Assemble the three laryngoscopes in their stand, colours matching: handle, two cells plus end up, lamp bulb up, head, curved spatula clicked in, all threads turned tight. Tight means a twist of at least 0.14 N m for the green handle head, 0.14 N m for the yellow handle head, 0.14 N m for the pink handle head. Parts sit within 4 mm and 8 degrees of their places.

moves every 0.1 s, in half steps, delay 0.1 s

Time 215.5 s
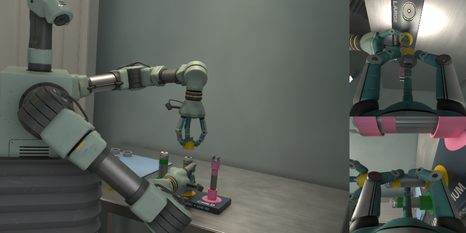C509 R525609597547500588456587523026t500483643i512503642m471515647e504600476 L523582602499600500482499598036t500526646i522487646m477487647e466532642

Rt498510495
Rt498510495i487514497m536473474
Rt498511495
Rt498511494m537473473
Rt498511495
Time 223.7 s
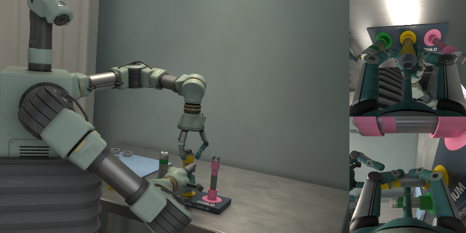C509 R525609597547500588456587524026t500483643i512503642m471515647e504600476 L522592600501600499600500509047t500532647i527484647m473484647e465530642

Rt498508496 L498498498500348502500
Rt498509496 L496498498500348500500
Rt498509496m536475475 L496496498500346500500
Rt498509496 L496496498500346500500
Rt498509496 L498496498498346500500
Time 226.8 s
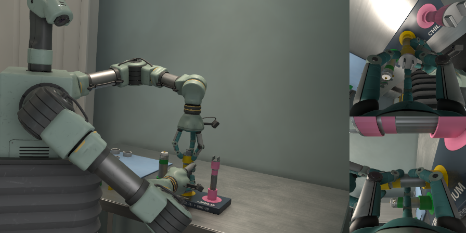C509 R525609597547500588456587524026t500483643i512503642m471515647e504600476 L523593599500600500551500414035t500526646i522487646m478487647e465525641

Rt498509496 L496498498500654498500
Rt498509496 L496496498502656500500
Rt498509496 L496498498502656500500i491508496m513507494
Rt498509496 L496498498502654500500
Rt498509496 L496498500500654500500
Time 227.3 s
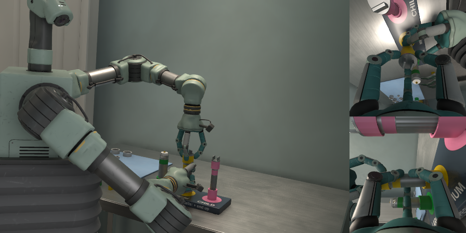C509 R525609597547500588456587524026t500483643i512503642m471515647e504600476 L522593599501600500461501408035t500526647i522487646m478488646e465523640

Rt498509496 L496496500500654500500
Rt498509496 L498498500500654500500
Rt498509496 L498496498500630500500t500495498i495504498m506504498
Rt498509496m536476475 L498494498500586500500t500499500i499500500m500500501
Rt498509496 Lt500501500i501499500m499499500
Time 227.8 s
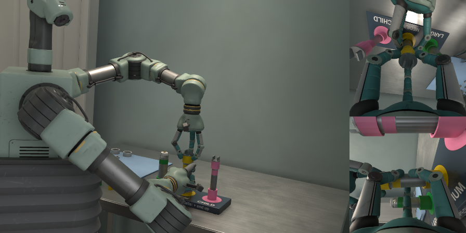C509 R525609597547500588456587524026t500483643i512503642m471515647e504600476 L522593599501600500402501481036t500527647i522487646m478488646e465520639

Rt498509496 Lt500502500i502499500m498498500
Rt498509496 Lt500504499i503499499m497498499
Rt498509496 Li503499500
Rt498508496 Lt500502500
Rt498508496 Lm498499500
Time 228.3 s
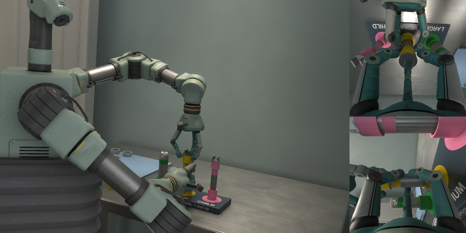C509 R525609597547500588456587524026t500483643i512503642m471515647e504600476 L522593599501600499400501493044t500531646i526485646m474485646e465520639

Rt498509496 Li501499500
Rt498509496m536475475 L496498500500476500500
Rt498509496 L496498500500436500500i501499500
Rt498509496 L496498500500396500500
Rt498509496 L496498498500372500500
Rt498509496 L498498498500362500500
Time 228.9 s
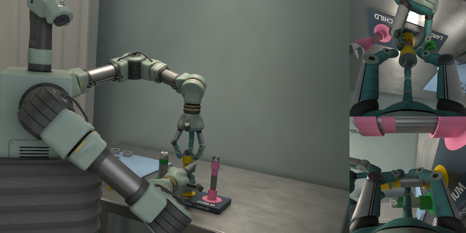C509 R525609597547500588456587524026t500483643i512503642m471515647e504600476 L522593599501600500409501460046t500531647i527484646m473484646e465520639

Rt498508496 L498498498498358500500
Rt498508496 L498496500498356500500
Rt498508496 L496496500498356500500
Rt498509496 L496496500498356500500
Rt498509496 L496498498498356500500
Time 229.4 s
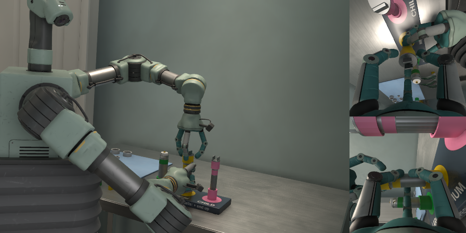C509 R525609597547500588456587524026t500483643i512503642m471515647e504600476 L522593599501600500480500402046t500531647i527484646m473484646e465522640

Rt498509496 L496498500500354500500
Rt498509496 L498498500500354500500
Rt498509496 L498496500500356502500
Rt498509496 L498496498498356500500
Rt498509496 L498498498498356500500e506528502
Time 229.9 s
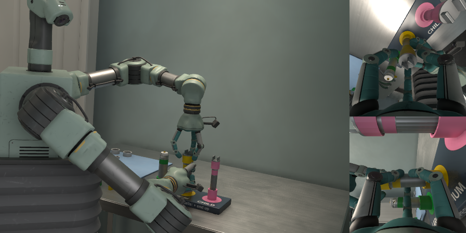C509 R525609597547500588456587524026t500483643i512503642m471515647e504600476 L522593600501600500570499428046t500531647i527484646m473484646e465525641

Rt498509496 L496498498498356500500
Rt498509496 L496498500498356500500
Rt498508496 L496498500498356500500
Rt498508496 L498498500500356500500
Rt498508496 L498498498498356502500
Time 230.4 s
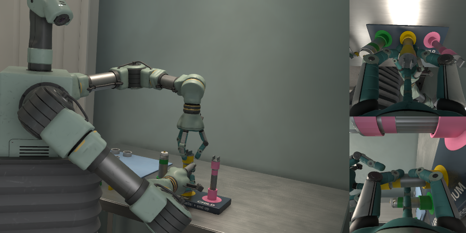C509 R525609597547500588456587524026t500483643i512503642m471515647e504600476 L522593600501600499597499526046t500531647i527484646m473484646e465531642

Rt498509496 L498496498498356502500
Rt498509496 L498496498498356502500
Rt498509496 L496498498500356500500
Rt498509496 L496498498500356500500
Rt498509496 L496498498500356500500
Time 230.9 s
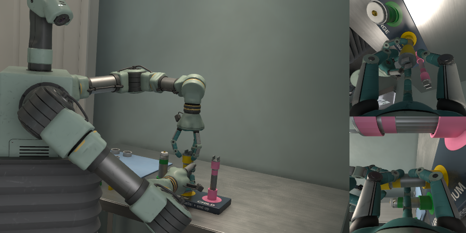C509 R525609597547500588456587524026t500483643i512503642m471515647e504600476 L522593599501600499542500591046t500531647i527484646m473484646e466534643

Rt498509496 L498496500498356500500
Rt498509496 L498498500498378500500t500495500i497502501m504502501
Rt498509496 L498500500498420500500
Rt498508496 Lt500495500i496502500m504502500
Rt498508496 L496500498500484500500t500495500i495503500m505503500
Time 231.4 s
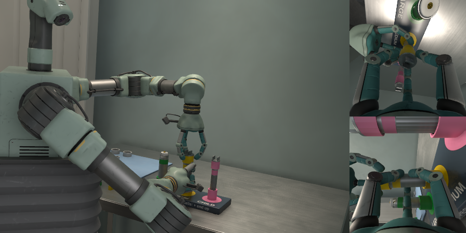C509 R525609597547500588456587524026t500483643i512503642m471515647e504600476 L522593600501600499464501593040t500527647i525486647m476486647e466539643

Rt498509496 L496498498t500500499i495503500m505503500
Rt498509496 Lt500498499i498501499m502501499
Rt498509496 Lt500494498i494503497m506504497
Rt498509496 Lt500490497i489506495m511506495
Rt498509496 Lt500489496i487507494m513507494
Rt498509496 L498496498500524500500
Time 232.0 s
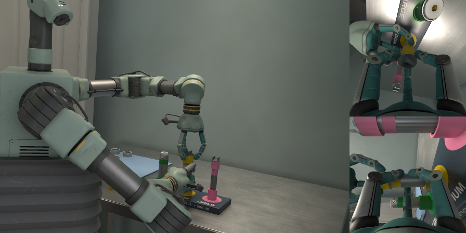C509 R525609597547500588456587524026t500483643i512503642m471515647e504600476 L522593600501600500460501592036t500526646i523487646m478487647e466539643

Rt498509496 L498496498500566500500
Rt498508496 L498496498502604500500
Rt498508496 L498496498502630500500
Rt498508496 L496496498502638500500
Rt498509496 L498496498500642498500
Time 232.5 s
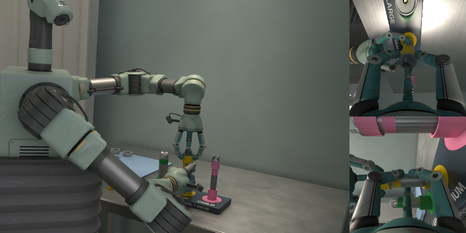C509 R525609597547500588456587524026t500483643i512503642m471515647e504600476 L522593600501600500512500599035t500525646i523487646m478488646e466537643

Rt498509496 L498498498500644498500
Rt498509496 L496496500500644498500
Rt498509496 L496496500502646500500
Rt498509496 L496496498502646500500
Rt498509496 L498498498502644500500
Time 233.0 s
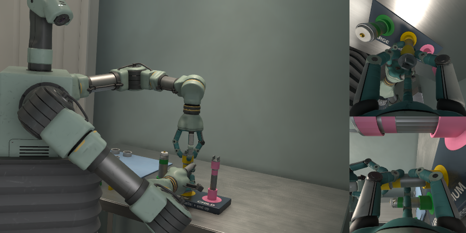C509 R525609597547500588456587524026t500483643i512503642m471515647e504600476 L522593600501600500593499537035t500525646i522487646m478488646e465531642

Rt498509496 L498496498500644500500
Rt498509496 L498496498500644500500i489508495
Rt498509496 L496496500500644498500
Rt498509496 L496496498500644498500
Rt498509496 L496496498500644498500
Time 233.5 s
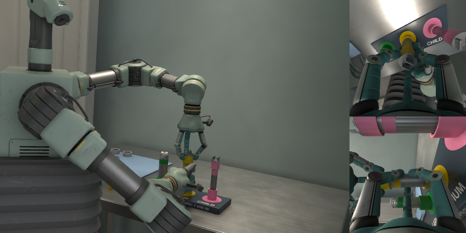C509 R525609597547500588456587524026t500483643i512503642m471515647e504600476 L522593600501600500588499453035t500525646i523487646m478488647e465527641

Rt498509496 L496496498502646500500
Rt498509496 L498496498502646500500
Rt498509496 L498496498502646500500
Rt498509496 L498496500500644500500
Rt498509496 L496496500500644500500
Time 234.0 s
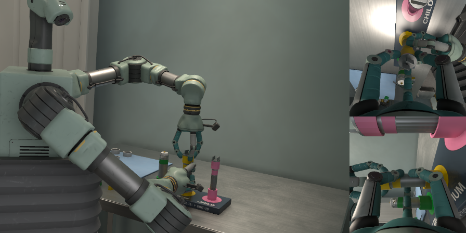C509 R525609597547500588456587524026t500483643i512503642m471515647e504600476 L522593599501600500511500401035t500525646i522487646m478488646e465524641

Rt498509496 L496496500500644500500
Rt498509496 L496496498502644500500
Rt498509496 L496496498502644500500
Rt498508496 L498496498502644500500
Rt498508496 L498496498500646500500
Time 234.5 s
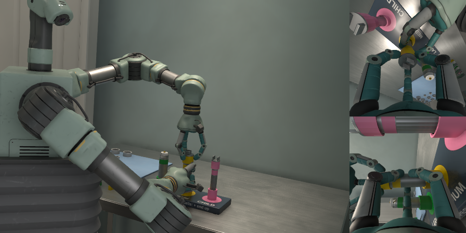C509 R525609597547500588456587524026t500483643i512503642m471515647e504600476 L522593600501600500425501434035t500525646i522487646m478488646e465521640

Rt498508496 L498496498500622500500t500495498i494504498m507503497
Rt498509496 L496494500500580500500t500499500i499500500m501500500
Rt498509496 Lt500501500i501499500m499499500
Rt498509495 L496494498500516500500t500503500i502499500m498499500
Rt498509496 Lt500504500i503499500m497498500
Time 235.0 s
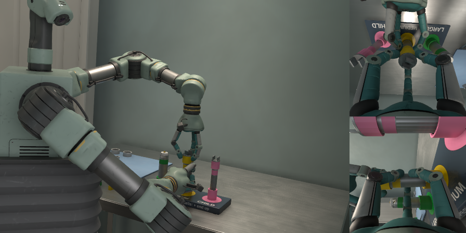C509 R525609597547500588456587524026t500483643i512503642m471515647e504600476 L522593599501600500400501492039t500527647i524486646m476487647e465519639

Rt498509496 Li503499500
Rt498509495i486513496m537475473 Li502499500m498498500
Rt498509495 L498498500t500501500
Rt498509496m537475474 Lt500501500i501500500
Rt498510495i485513496m538474472 L498498500500476500500
Rt498511495i483512495m540473470 L496498500500434500500
Rt498511495i484513495 L496496498500392500500
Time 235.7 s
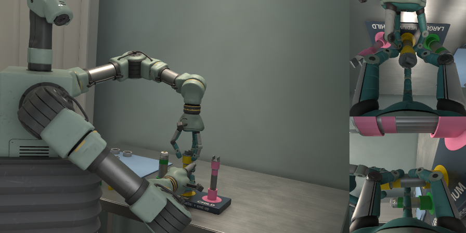C509 R525609597547500588456587524026t500483643i512503642m471515647e504600476 L522593600501600500401501488046t500531647i527485646m473485647e465519639

Rt498511495 L496498498500366500500
Rt498510495i485513496m538474472 L498498498500356500500
Rt498510495 L498498500500352500500
Rt498510495 L498498500498352500500
Rt498510496m538474473 L498496500498352500500e504524504
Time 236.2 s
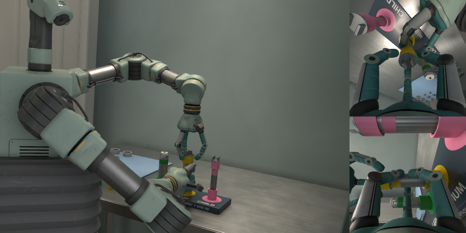C509 R525609597547500588456587524026t500483643i512503642m471515647e504600476 L522593599501600500438501421046t500531647i527485646m473485647e465521640

Rt498510496 L496498500498352500500
Rt498510495 L496496498500350500500
Rt498509495i486513496m537475473 L496498498500350500500
Rt498508496i487513497m536475475 L498496498500350500500
Rt498508496m535476476 L498498500498352500500
